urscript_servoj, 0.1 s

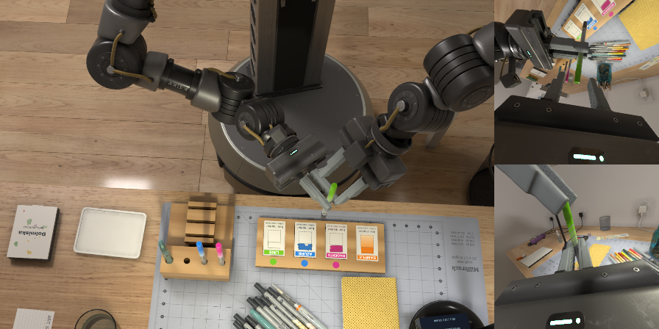R joints 24 33 -76 103 43 -14 -150, 560 -109 202, 91 42 0, 42 -91 0, 9. L joints 93 5 -106 87 -40 -1 98, 558 -108 279, 15 -55 -82, 97 26 0, 44. Torso joints 824. Camera 887 -320 1221, -39 7 -92, 20 98 -1
servoj([0.4188, 0.5705, -1.3216, 1.7980, 0.7578, -0.2449, -2.6102]) # right
rq_move(235) # right
servoj([1.6284, 0.0949, -1.8479, 1.5214, -0.6989, -0.0107, 1.7106]) # left
rq_move(153) # left
set_torso([0.824])

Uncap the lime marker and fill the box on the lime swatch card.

servoj([0.4234, 0.5760, -1.3181, 1.8182, 0.7556, -0.2586, -2.6172]) # right
rq_move(255) # right
